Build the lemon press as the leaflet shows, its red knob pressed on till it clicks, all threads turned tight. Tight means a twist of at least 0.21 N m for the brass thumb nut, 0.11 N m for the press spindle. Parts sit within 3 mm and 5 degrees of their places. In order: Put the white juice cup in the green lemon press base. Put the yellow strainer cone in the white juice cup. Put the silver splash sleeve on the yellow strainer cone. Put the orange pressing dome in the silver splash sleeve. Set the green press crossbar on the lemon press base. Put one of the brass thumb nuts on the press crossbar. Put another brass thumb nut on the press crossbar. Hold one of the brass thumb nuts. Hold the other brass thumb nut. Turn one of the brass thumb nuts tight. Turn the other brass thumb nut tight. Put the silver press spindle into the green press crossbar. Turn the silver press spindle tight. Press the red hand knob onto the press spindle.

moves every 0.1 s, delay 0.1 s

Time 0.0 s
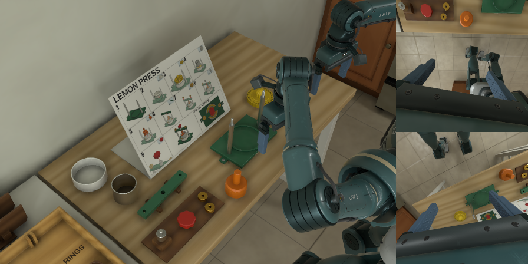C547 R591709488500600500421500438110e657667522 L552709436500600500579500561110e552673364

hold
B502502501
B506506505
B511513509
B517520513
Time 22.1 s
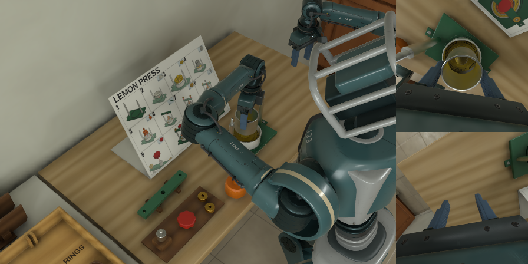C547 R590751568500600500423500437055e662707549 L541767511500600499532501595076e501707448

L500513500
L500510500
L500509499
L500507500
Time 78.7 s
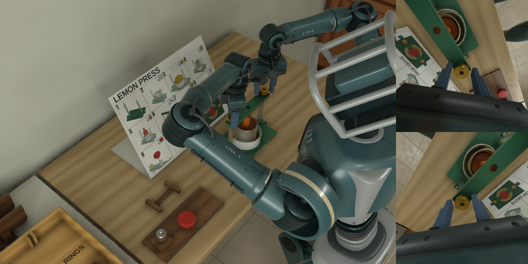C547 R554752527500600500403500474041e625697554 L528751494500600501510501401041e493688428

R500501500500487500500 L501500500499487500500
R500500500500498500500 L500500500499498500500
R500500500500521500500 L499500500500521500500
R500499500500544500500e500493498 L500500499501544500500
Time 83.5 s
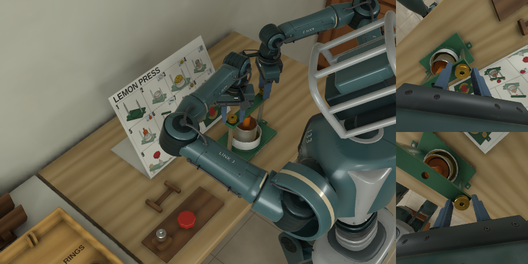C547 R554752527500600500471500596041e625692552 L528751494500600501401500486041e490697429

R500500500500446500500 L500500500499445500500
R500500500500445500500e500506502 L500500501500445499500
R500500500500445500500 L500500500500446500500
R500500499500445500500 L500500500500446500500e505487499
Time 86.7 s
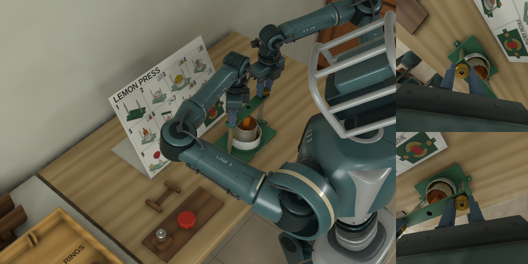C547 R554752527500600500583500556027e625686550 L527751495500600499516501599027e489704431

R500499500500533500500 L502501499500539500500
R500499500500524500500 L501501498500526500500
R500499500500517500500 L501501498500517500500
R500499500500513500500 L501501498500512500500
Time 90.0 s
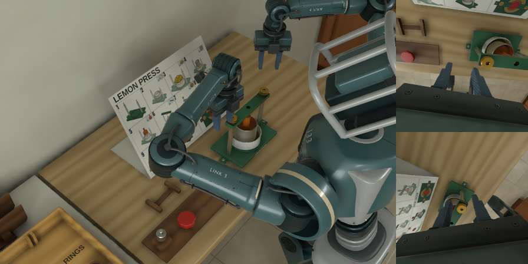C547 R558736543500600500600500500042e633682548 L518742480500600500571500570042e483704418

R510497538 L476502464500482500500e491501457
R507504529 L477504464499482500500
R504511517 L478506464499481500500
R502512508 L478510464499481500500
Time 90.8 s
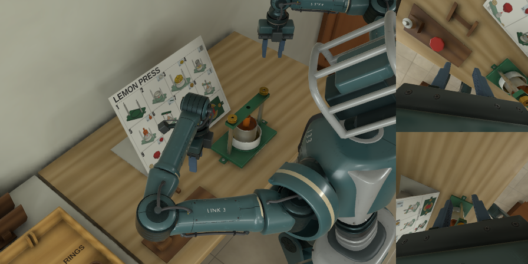C547 R562739559500600500600500500042e637687550 L500749450500600500526500597048e479709379

L479515465500481500500
L480515465500481500500
L479515465499482500500
L479516465499482500500
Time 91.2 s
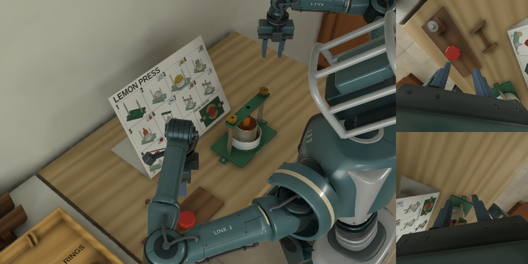C547 R562738559500600500600500500042e637687550 L490756433500600500494500600048e484713361

L479517465500482500500
L481518466500482500500
L481519468499482501500
L484519473499484501500
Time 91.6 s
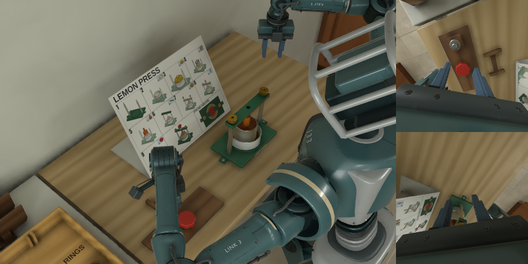C547 R562738559500600500600500500042e637687550 L482763420501600500470500595048e493716346

L489518481500487500500
L494513490500492500500
L498506497
hold
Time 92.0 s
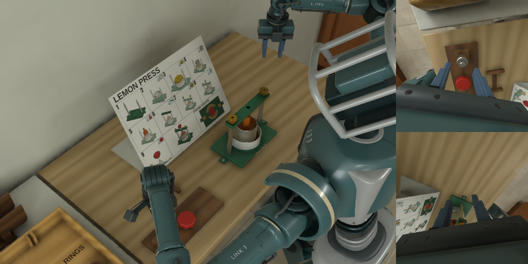C547 R562738559500600500600500500042e637687550 L477770411500600500452500588048e499717339

hold
hold
L499508500500499500500
L499517499500498500500
L499522499500498500500
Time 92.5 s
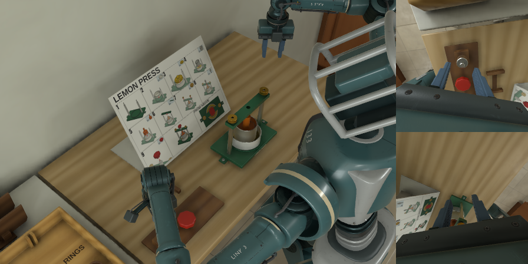C547 R562738559500600500600500500042e637687550 L476772411500600500451500587048e499717339

L500521499
L500518500
L500513500500500500460
L500507500500501500460
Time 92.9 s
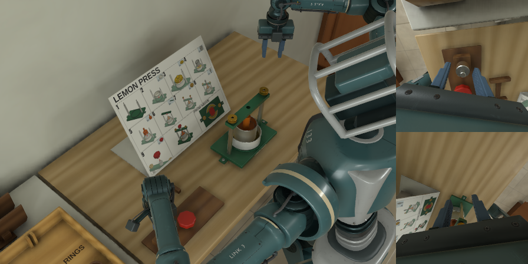C547 R562738559500600500600500500042e637687550 L476781411500600500450500586048e498718339

L500502500500502500460
L500500500500502500466
hold
hold
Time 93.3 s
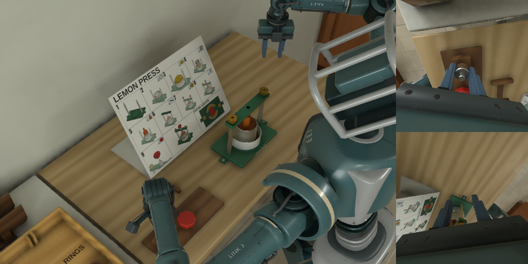C547 R562738559500600500600500500042e637687550 L476782411500600500452500587027e498718340

L500495500
L500489500
L500483500
L501479502500499500500
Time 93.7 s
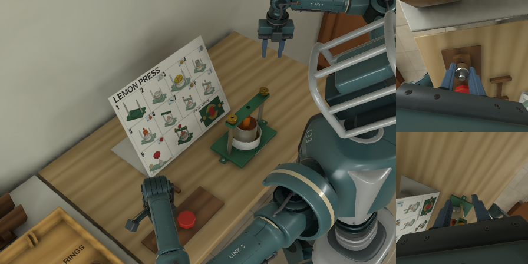C547 R562738559500600500600500500042e637687550 L476779411500600500452500588027e498718339

L505479507500495500500
L510480514500490500500
L516480521500486500500
Re499500500 L520479527500483500500e484495520
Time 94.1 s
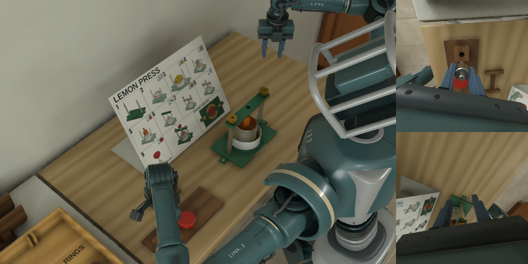C547 R562738559500600500600500500042e637687550 L479770415500600500443500582027e497717341

L523479529500482500500
L523479530500482499500
L523480530500482499500
L523480530500481500500
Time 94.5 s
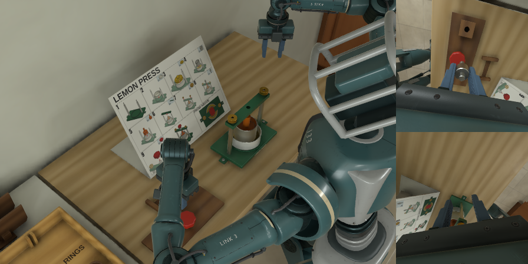C547 R562738559500600500600500500042e637687550 L489761427500600500423500564027e489715351

L523480530500481500500
L523480530500481499500
L522480530501482499500e489486537
L522480531501482500500e491483538
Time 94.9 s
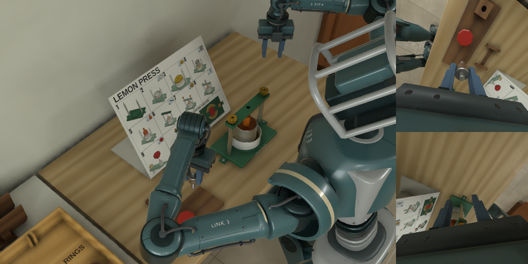C547 R562738559500600500600500500042e637687550 L499753440501600500408501540027e482712366

R500500500 L522481531500481500500e493483540
L522481531500481500500e496483541
L522482531500481500500e499483540
L522483532500482500500e501483539
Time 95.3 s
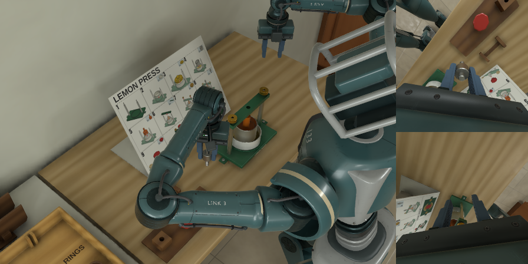C547 R562739559500600500600500500042e637687550 L509744454500600500401500513027e479704384

L521485534500482499500
L521488535500482499500
L520490535501481500500
L520491535501481500500
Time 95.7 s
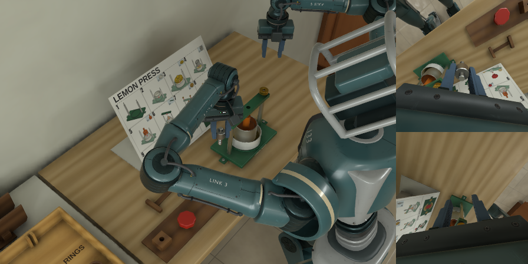C547 R562738559500600500600500500042e637687550 L518738469501600500401501486027e481697402

L520491536500482500500
L521492536500482500500
L521493536500482500500
L520493536501482500500
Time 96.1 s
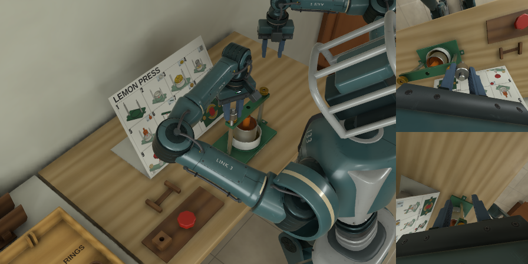C547 R562739559500600500600500500042e637687550 L526735482500600500408500462027e487692419

L520494537501482500500
L520496537500482500500
L520498536500482500500
L519500534500483501500
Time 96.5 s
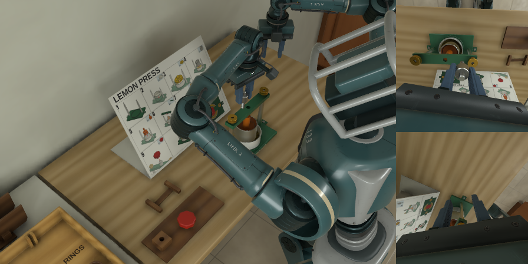C547 R562739559500600500600500500042e637687550 L536733501501600500424500435027e497688435

L514505526501486501500
L509508516501490500500
L504506507
L501502502500499500500
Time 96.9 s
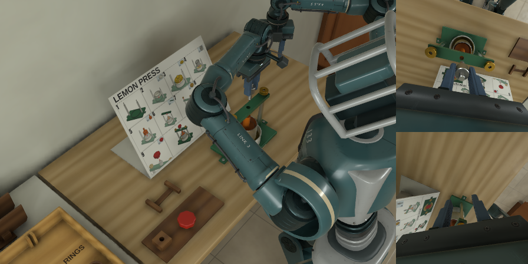C547 R562739559500600500600500500042e637687550 L542735510500600500437500422027e505688444

hold
L500499500500500500500
L499501500
L499509499e498501499
L498517499e496504498
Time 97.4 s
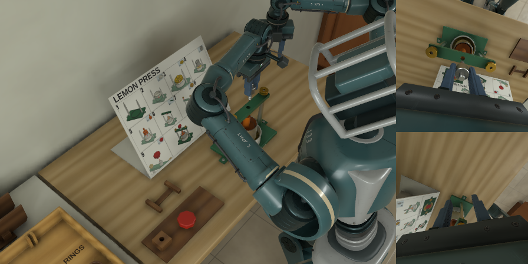C547 R562738559500600500600500500042e637687550 L542735511500600500438500422027e506688445

L499517500
L500513500
R500500500 L500510500
L500508499
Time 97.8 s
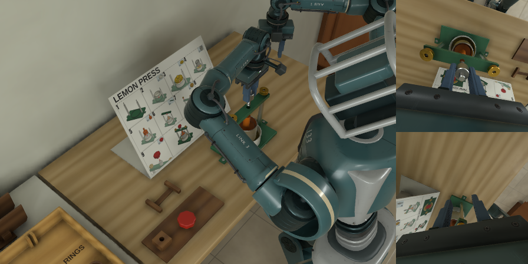C547 R562739559500600500600500500042e637687550 L541742511500600500437500422027e504691445

hold
hold
L499502500500521500500
L499502500500542500500
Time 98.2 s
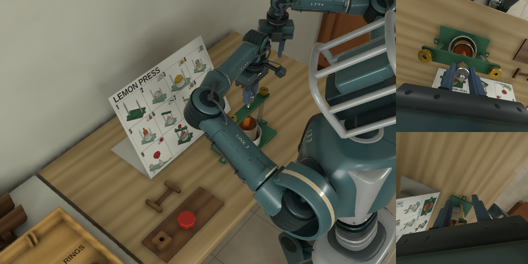C547 R562739559500600500600500500042e637687550 L541744511500600500437500422027e504691445

L499502500500550500500
L499502500500551500500
L499502500501551500500
L500503500501551500500
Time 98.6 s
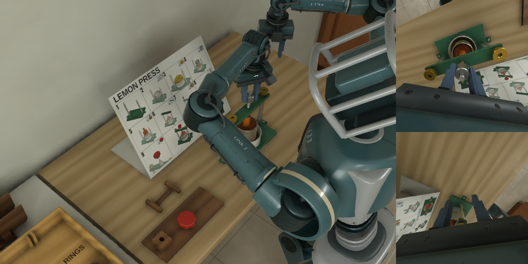C547 R562739559500600500600500500042e637687550 L541744511500600500402500479027e503695446

L500503500501551500500
L500503500501551500500
L500503500500551500500
L500503500500552500500
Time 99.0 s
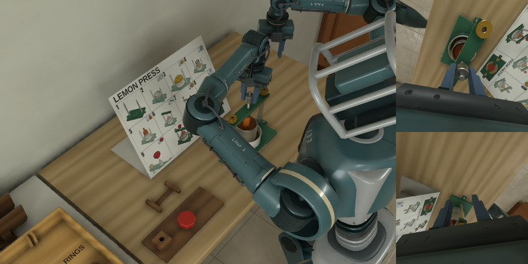C547 R562739559500600500600500500042e637687550 L541744511500600500414500551027e503698446

L501503500501552500500
L501503500501551500500
L501503500501551500500
L501503500501551500500
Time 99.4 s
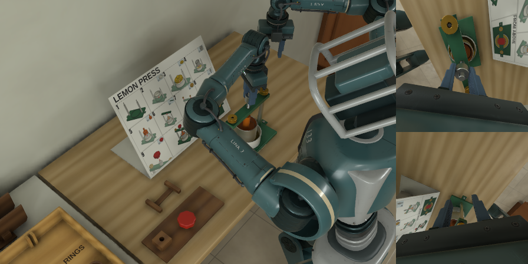C547 R562739559500600500600500500042e637687550 L541744511500600500465500594027e503701447

L501503500501552500500
L501503500501552500500
L502503500501551500500
L502503499501551500500
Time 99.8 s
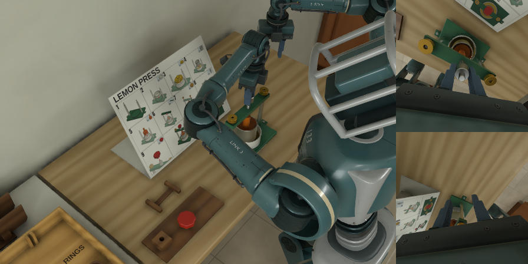C547 R562739559500600500600500500042e637687550 L541745511500600499547501588027e503703448

L502503499501552500500
L502503499501552500500
L502503499501551500500
L501503499501549500500
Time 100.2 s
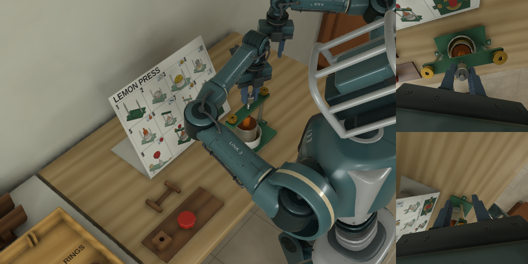C547 R562739559500600500600500500042e637687550 L541745511500600499595501531027e503705448

L501503499500539500500
L501502499500525500500
L501502499500513500500
hold
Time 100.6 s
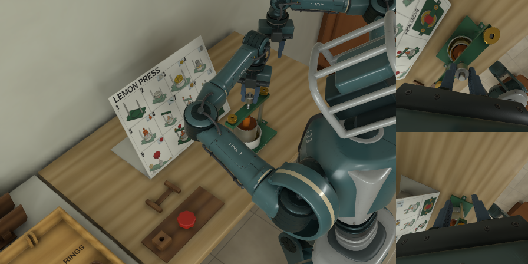C547 R562739559500600500600500500042e637687550 L541745511500600500598500479027e503706448

hold
L501503499500499500514
L501503499500494500500
L501502499500476500500
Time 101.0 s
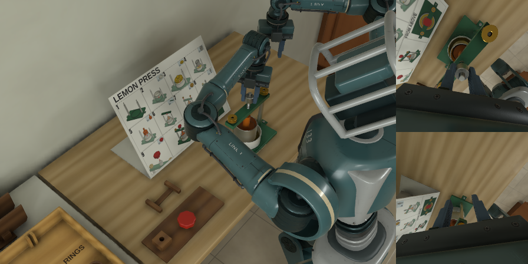C547 R562739559500600500600500500042e637687550 L541745511500600500596500473028e503706448

L500499500500456500500
L500499500500447500500
L500500500500446500500
L500500500500446499500
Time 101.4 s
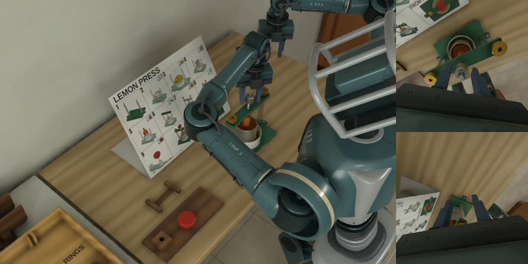C547 R562739559500600500600500500042e637687550 L542746511499600499596501527041e503705448

L500499500500445499500
L499499500500445500500
L500500500500445500500
L500500500500445500500
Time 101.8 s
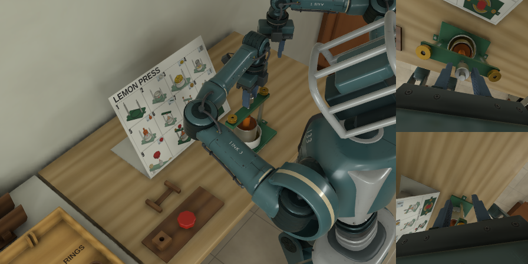C547 R562739559500600500600500500042e637687550 L541745511500600500545500589041e502703448

L500500500499446500500
L500500500500446499500
L500500500500445499500
L500499500500445500500e501491498
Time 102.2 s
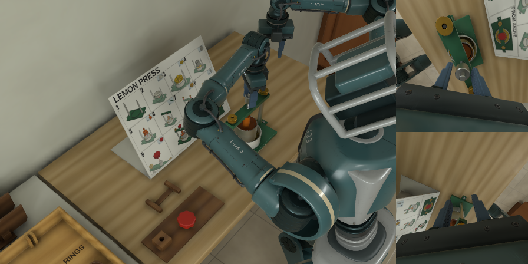C547 R562739559500600500600500500042e637687550 L541745511500600499476501597041e502701447

L500499500500445500500
L500499500500445500500
L500500500499445499500
L500500500500446499500
